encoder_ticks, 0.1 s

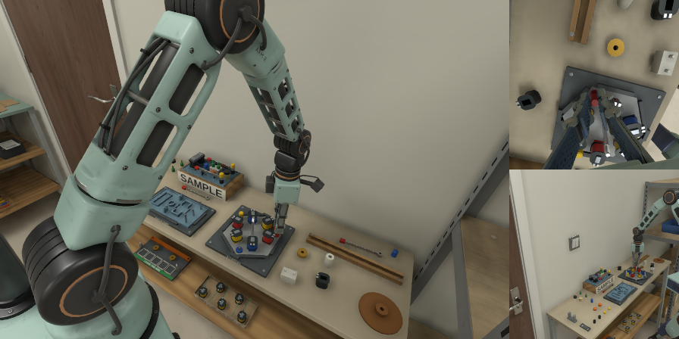R joints -6 33 4 112 -4 36 50, 480 70 901, 0 0 -100, -62 -79 0, 14. Torso joints 387. Base. Camera 58 -297 1467, 54 63 -56, 78 -62 6
1985,2422,2093,3317,2005,2455,2620,14,387,0,0,2048

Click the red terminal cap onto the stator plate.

1984,2429,2092,3317,2004,2448,2620,0,387,0,0,2048
